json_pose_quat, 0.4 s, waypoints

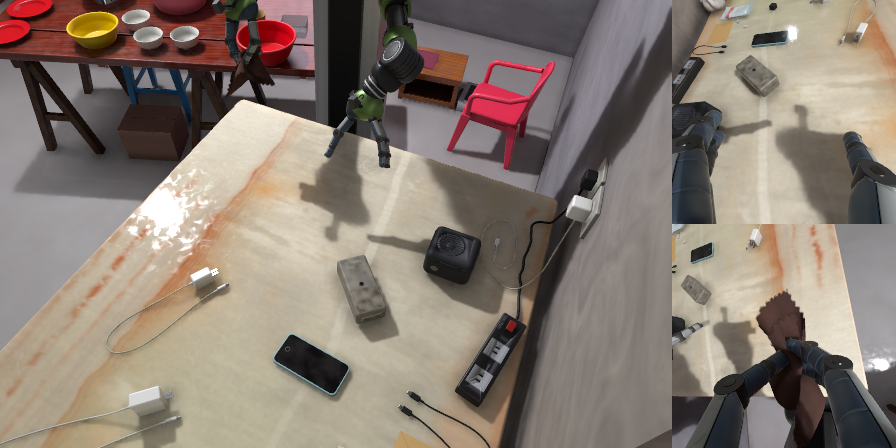R 393 -29 1054, 42 26 -87, 6 -96 -26, 1, tips 0 -3 144, 12 10 150, -12 20 144. L 467 339 957, 66 21 -72, 4 -97 -24, 126, tips 0 75 145, 12 -74 147, -12 -74 147. Base. Camera 1209 719 1752, -54 -31 -78, -51 86 1
{"right": {"position": [0.393, -0.029, 1.054], "rotation": [0.137, -0.967, 0.001, -0.217], "gripper": 0.001, "thumb": [0.000, -0.003, 0.144], "index": [0.012, 0.010, 0.150], "middle": [-0.012, 0.020, 0.144]}, "left": {"position": [0.467, 0.339, 0.957], "rotation": [0.121, -0.927, 0.023, -0.354], "gripper": 0.126, "thumb": [0.000, 0.075, 0.145], "index": [0.012, -0.074, 0.147], "middle": [-0.012, -0.074, 0.147]}, "base": [0.000, 0.000, 0.000]}

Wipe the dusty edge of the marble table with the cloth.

{"right": {"position": [0.392, -0.030, 1.054], "rotation": [0.138, -0.966, 0.002, -0.216], "gripper": 0.000, "thumb": [0.000, 0.024, 0.126], "index": [0.012, -0.023, 0.133], "middle": [-0.012, 0.014, 0.142]}, "left": {"position": [0.465, 0.338, 0.958], "rotation": [0.120, -0.929, 0.022, -0.350]}, "base": [0.026, 0.039, 0.013]}
